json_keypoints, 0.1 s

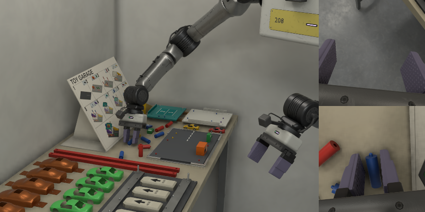R 402 -472 18, 29 18 -94, 52 -85 0, 25. L 466 198 181, 54 -19 -82, -34 -94 0, 94. Base. Camera 1451 893 724, -63 -72 -31, -76 65 2
{"right": {"points": [366.8, -492.9, 130.7, 389.9, -452.5, 17.8, 413.3, -491.0, 17.8]}, "left": {"points": [400.8, 220.9, 279.2, 446.3, 144.4, 180.6, 484.9, 251.6, 181.0]}, "base": [0.0, 0.0, 0.000]}

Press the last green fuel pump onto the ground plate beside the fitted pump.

{"right": {"points": [367.0, -492.8, 131.1, 390.0, -452.6, 18.1, 413.4, -491.1, 18.1]}, "left": {"points": [400.8, 220.7, 279.3, 446.2, 144.2, 180.6, 484.9, 251.5, 181.1]}, "base": [-0.1, 0.2, 0.000]}
